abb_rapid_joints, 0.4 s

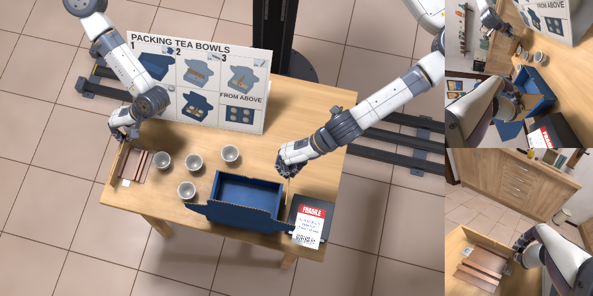R joints 58 56 -89 97 36 -92 155, 515 -415 68, 27 -4 -96, -15 -99 0, 0, tips 15 40 124, 23 53 125, 6 53 125, -10 41 57, -22 41 53. L joints 78 41 -98 93 93 -31 -61, 604 86 173, 48 -5 -87, 10 100 0, 0, tips 14 -40 124, 23 -53 126, 6 -53 125, -10 -43 56, -22 -42 51. Torso joints 794. Base. Camera 1000 18 1478, -32 -9 -94, -12 99 -5
T_ROB_R: MoveAbsJ [57.8,56.0,-89.2,96.7,35.8,-91.6,155.5], vmax, fine, tool0;
T_ROB_R: g_MoveTo 0.0;
T_ROB_R: Set_thumb [15.0,39.6,123.8];
T_ROB_R: Set_index [23.4,53.1,125.2];
T_ROB_R: Set_middle [6.2,53.3,124.9];
T_ROB_R: Set_ring [-9.7,41.2,57.5];
T_ROB_R: Set_little [-21.5,40.7,52.7];
T_ROB_L: MoveAbsJ [78.2,41.1,-97.6,92.5,93.4,-30.7,-60.8], vmax, fine, tool0;
T_ROB_L: g_MoveTo 0.0;
T_ROB_L: Set_thumb [14.4,-39.9,123.9];
T_ROB_L: Set_index [23.3,-53.4,125.7];
T_ROB_L: Set_middle [6.0,-53.2,125.2];
T_ROB_L: Set_ring [-9.9,-43.1,55.7];
T_ROB_L: Set_little [-22.0,-42.0,51.0];
Set_torso [793.8];
Set_base [0.0,0.0,0.0];

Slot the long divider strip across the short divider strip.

T_ROB_R: MoveAbsJ [62.1,59.2,-86.3,104.9,37.4,-96.6,149.7], vmax, fine, tool0;
T_ROB_R: Set_thumb [16.0,51.2,119.6];
T_ROB_R: Set_index [22.7,47.5,123.0];
T_ROB_R: Set_middle [5.4,47.1,121.7];
T_ROB_R: Set_ring [-10.7,42.2,56.5];
T_ROB_R: Set_little [-21.5,41.7,50.7];
T_ROB_L: MoveAbsJ [78.1,41.1,-97.5,92.4,93.5,-30.7,-61.0], vmax, fine, tool0;
T_ROB_L: Set_thumb [15.4,-51.4,119.9];
T_ROB_L: Set_index [21.9,-47.6,123.5];
T_ROB_L: Set_middle [6.0,-47.5,122.5];
T_ROB_L: Set_ring [-10.0,-42.5,55.8];
T_ROB_L: Set_little [-21.5,-41.6,51.0];
Set_base [0.0,0.1,0.0];
